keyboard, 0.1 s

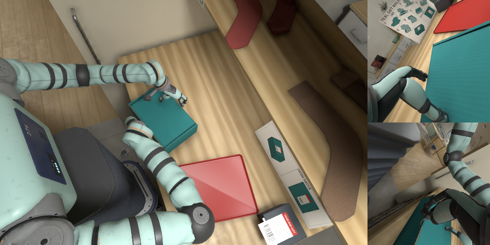R -163 793 315, 17 98 13, -60 -1 80, 0, tips 11 40 102, 20 40 103, 2 41 105. L -34 829 452, -14 99 3, -98 -14 10, 81, tips 13 9 102, 18 -88 105, 3 -89 105. Base. Camera 912, 2 92 40, 100 -2 0

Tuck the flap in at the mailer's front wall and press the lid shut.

R> d8 s8 k1 q1 l2 L> r2 thumb 1 -3 1 index 0 2 1 middle 0 1 0
